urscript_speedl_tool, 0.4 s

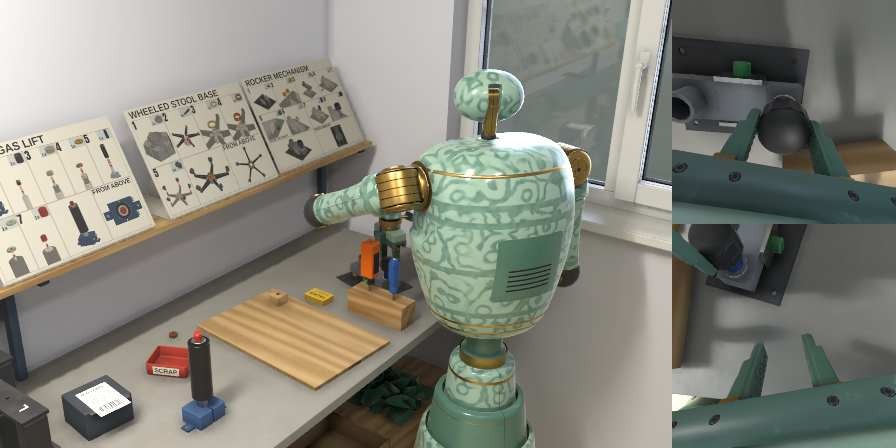R 316 1070 2203, -47 86 19, 39 0 92, 40. L 165 1069 2209, 0 100 1, 49 0 -87, 52. Base. Camera 1164, 0 39 92, 100 0 0

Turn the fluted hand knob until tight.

speedl(in_tool([0.000, 0.000, 0.000, 0.00, 0.00, 0.00]), a=5) # right
rq_move(161) # right
speedl(in_tool([0.001, 0.000, 0.000, 0.00, 0.00, 0.01]), a=5) # left
rq_move(99) # left
set_base([0.000, 0.000, 0.000])
